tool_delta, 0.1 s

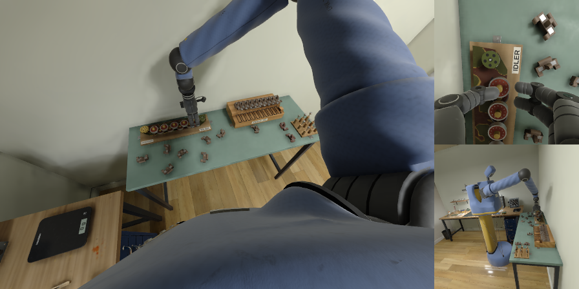R -140 649 584, 0 100 2, 28 1 -96, 26, tips 0 -25 163, 15 23 160, -15 24 161. Base. Head -16 57. Camera 1530, 0 84 54, 100 0 0

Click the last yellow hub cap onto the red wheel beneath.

R515502474499500500542t500473508i500515507m500515507 B500500500
